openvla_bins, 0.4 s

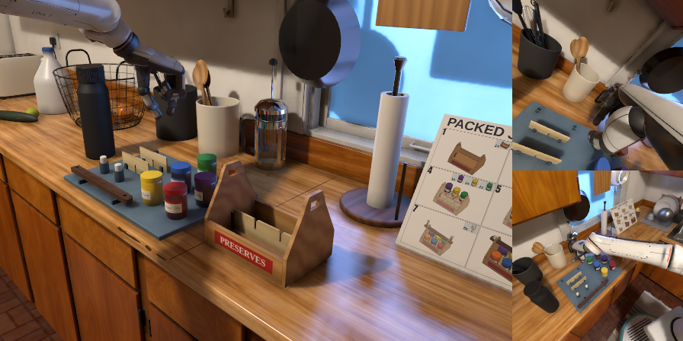R -246 -159 1141, 5 90 44, 76 -32 56, 2, tips 22 49 176, 23 84 178, 9 62 106, -14 57 94, -30 55 85. Base. Camera 495, 2 -92 -38

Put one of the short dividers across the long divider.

105 169 175 129 127 128 5 128 128 128 128 128 128 128 128 128 128 128 128 128 128 128 128 128 128
